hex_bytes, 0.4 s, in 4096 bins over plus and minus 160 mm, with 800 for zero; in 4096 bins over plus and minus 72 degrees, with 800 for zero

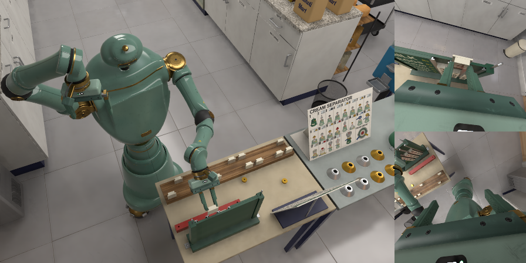R -353 732 640, 2 100 -5, -99 2 -13, 110. L 49 1084 466, 28 70 -66, -92 0 -38, 31. Base. Camera 1364, 0 79 61, 100 0 0

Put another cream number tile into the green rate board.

8008008008008008000007CB7FC854800800800D26800800800
